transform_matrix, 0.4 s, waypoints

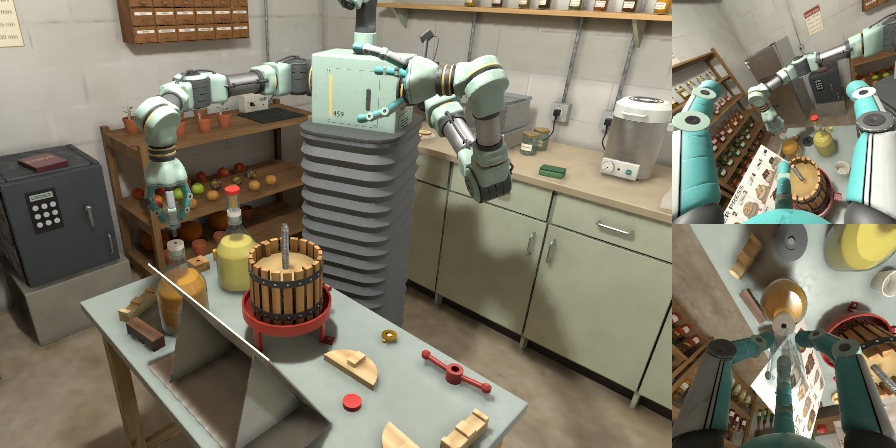R 642 -229 309, 0 0 -100, -32 95 0, 27, tips 0 -21 146, 20 12 146, -18 10 146. L 446 178 637, 4 -100 -7, -99 -5 10, 142, tips 0 82 147, 71 -41 147, -71 -41 147. Base. Camera 1430 562 806, -82 -37 -43, -42 91 2
right matrix: -0.949 -0.317 0.000 0.642 -0.317 0.949 0.002 -0.229 0.000 0.002 -1.000 0.309; gripper: 0.027; thumb: 0.000 -0.021 0.146; index: 0.020 0.012 0.146; middle: -0.018 0.010 0.146
left matrix: 0.099 -0.994 0.043 0.446 -0.065 -0.050 -0.997 0.178 0.993 0.096 -0.069 0.637; gripper: 0.142; thumb: 0.000 0.082 0.147; index: 0.071 -0.041 0.147; middle: -0.071 -0.041 0.147
base: 0.000 0.000 0.000

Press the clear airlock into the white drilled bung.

right matrix: -0.948 -0.317 0.000 0.643 -0.317 0.948 0.002 -0.230 -0.001 0.002 -1.000 0.294; gripper: 0.012; thumb: 0.001 -0.001 0.137; index: -0.005 -0.002 0.131; middle: 0.003 -0.004 0.132
left matrix: 0.100 -0.994 0.043 0.446 -0.067 -0.050 -0.997 0.178 0.993 0.097 -0.071 0.637
